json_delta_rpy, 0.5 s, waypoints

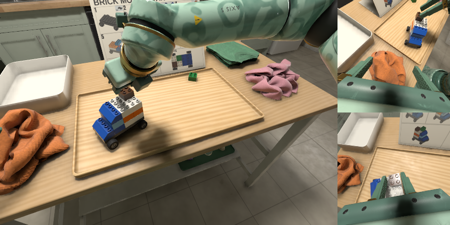R 590 -43 132, 58 25 -78, 40 -92 0, 37. L 562 232 149, 26 -56 -79, -91 -40 -1, 110. Base. Head -21 45. Camera 224 -29 380, 66 -25 -71, -35 -94 0

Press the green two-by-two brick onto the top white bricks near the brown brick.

{"right": {"position": {"x": 41.0, "y": -90.7, "z": 9.0}, "rotation": {"roll": -0.3, "pitch": 0.9, "yaw": 10.3}, "grip": 0.55}, "left": {"position": {"x": -0.2, "y": -0.2, "z": 0.0}}, "base": {"forward": 0.1, "left": 0.0, "turn_left": 0.0}, "head": {"pan": 0.0, "tilt": 0.1}}
